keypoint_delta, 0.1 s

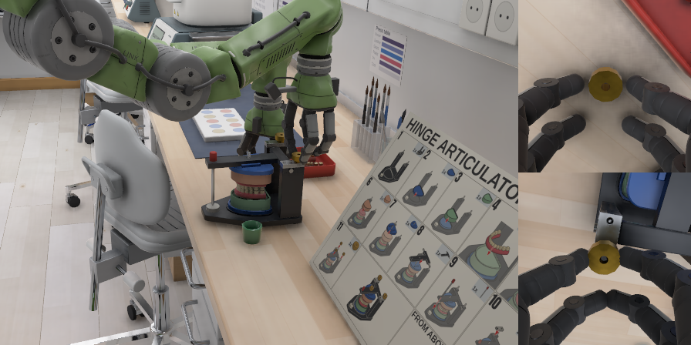R 104 402 1003, 0 100 0, -45 0 89, 18, tips 18 -17 147, 18 17 147, -18 7 143, -18 -5 142. L 32 530 1201, 0 100 0, 86 0 -51, 32, tips 19 24 147, 18 -24 147, -18 -23 147, -18 23 146. Base. Camera 1396, 2 41 91, 100 -4 0

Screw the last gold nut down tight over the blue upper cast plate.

R501500492482500510519500489t500515494i500479491m500491496r500508496 L500500500504500497496500502t500500500i500499499m500500500r500500500 B500500500
